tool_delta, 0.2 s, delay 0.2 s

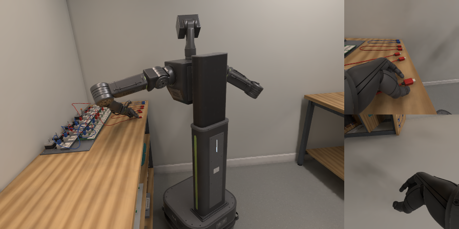R 344 388 1728, 14 68 72, -95 -12 30, 17, tips 13 19 104, 13 60 105, 5 36 62, -8 34 55, -18 33 50. L -276 509 1343, 67 72 18, 26 0 -97, 14, tips 12 -21 104, 13 -58 105, 5 -36 62, -8 -34 55, -18 -33 50. Base. Camera 526, -2 36 93, 100 6 0

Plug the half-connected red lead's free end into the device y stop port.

R500500500500500500499t500500500i500500500m500500500r500500500l501500499 L500500508500500500501t500499500i500500500m500500500r500500500l500500500
